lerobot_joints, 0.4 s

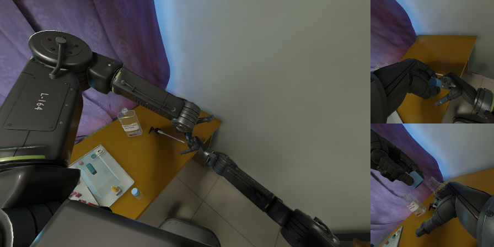R joints 27 21 -64 85 -16 13 131, 457 117 870, -19 98 -8, 97 20 10, 29, tips 13 -12 103, 17 31 56, 5 30 55, -9 27 50, -20 33 46. L joints 110 29 -123 122 66 -73 135, 455 88 943, -8 -20 -98, -82 -55 18, 17, tips 13 -25 104, 20 -54 105, 5 -54 105, -8 -36 47, -18 -34 43. Torso joints 730. Base. Head 14 49. Camera 130 19 1398, 64 16 -75, 25 -97 0
{"right_j1.pos": 27.0, "right_j2.pos": 21.0, "right_j3.pos": -63.6, "right_j4.pos": 85.2, "right_j5.pos": -16.0, "right_j6.pos": 13.2, "right_j7.pos": 131.4, "right_grip.pos": 36, "right_thumb_x.pos": 12.8, "right_thumb_y.pos": -11.8, "right_thumb_z.pos": 102.7, "right_index_x.pos": 16.7, "right_index_y.pos": 30.6, "right_index_z.pos": 56.0, "right_middle_x.pos": 4.8, "right_middle_y.pos": 29.5, "right_middle_z.pos": 55.0, "right_ring_x.pos": -9.2, "right_ring_y.pos": 26.9, "right_ring_z.pos": 49.9, "right_little_x.pos": -19.8, "right_little_y.pos": 32.9, "right_little_z.pos": 46.0, "left_j1.pos": 109.6, "left_j2.pos": 28.9, "left_j3.pos": -123.0, "left_j4.pos": 122.3, "left_j5.pos": 66.0, "left_j6.pos": -73.1, "left_j7.pos": 135.1, "left_grip.pos": 21, "left_thumb_x.pos": 12.9, "left_thumb_y.pos": -24.8, "left_thumb_z.pos": 103.9, "left_index_x.pos": 20.3, "left_index_y.pos": -54.3, "left_index_z.pos": 105.3, "left_middle_x.pos": 4.6, "left_middle_y.pos": -54.0, "left_middle_z.pos": 104.5, "left_ring_x.pos": -8.4, "left_ring_y.pos": -35.5, "left_ring_z.pos": 47.1, "left_little_x.pos": -18.3, "left_little_y.pos": -34.5, "left_little_z.pos": 42.9, "t1.pos": 730.1, "forward.pos": 0.0, "left.pos": 0.0, "turn_left.pos": 0.0, "pan.pos": 14.4, "tilt.pos": 48.6}

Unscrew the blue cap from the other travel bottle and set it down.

{"right_j1.pos": 27.1, "right_j2.pos": 21.0, "right_j3.pos": -63.6, "right_j4.pos": 85.1, "right_j5.pos": -16.0, "right_j6.pos": 13.2, "right_j7.pos": 131.4, "right_grip.pos": 42, "right_thumb_x.pos": 12.7, "right_thumb_y.pos": -11.9, "right_thumb_z.pos": 103.0, "right_index_x.pos": 16.8, "right_index_y.pos": 35.0, "right_index_z.pos": 50.6, "right_middle_x.pos": 4.4, "right_middle_y.pos": 35.2, "right_middle_z.pos": 51.3, "right_ring_x.pos": -10.2, "right_ring_y.pos": 31.0, "right_ring_z.pos": 43.2, "right_little_x.pos": -16.1, "right_little_y.pos": 33.4, "right_little_z.pos": 45.8, "left_j1.pos": 105.4, "left_j2.pos": 45.5, "left_j3.pos": -134.3, "left_j4.pos": 129.1, "left_j5.pos": 40.6, "left_j6.pos": -58.1, "left_j7.pos": 107.3, "left_grip.pos": 2, "left_thumb_x.pos": 15.3, "left_thumb_y.pos": -40.8, "left_thumb_z.pos": 98.9, "left_index_x.pos": 18.8, "left_index_y.pos": -45.9, "left_index_z.pos": 102.9, "left_middle_x.pos": 5.3, "left_middle_y.pos": -47.1, "left_middle_z.pos": 102.3, "left_ring_x.pos": -8.4, "left_ring_y.pos": -35.7, "left_ring_z.pos": 46.8, "left_little_x.pos": -17.7, "left_little_y.pos": -33.7, "left_little_z.pos": 43.6, "t1.pos": 730.1, "forward.pos": 0.0, "left.pos": 0.0, "turn_left.pos": 0.0, "pan.pos": 14.2, "tilt.pos": 48.6}
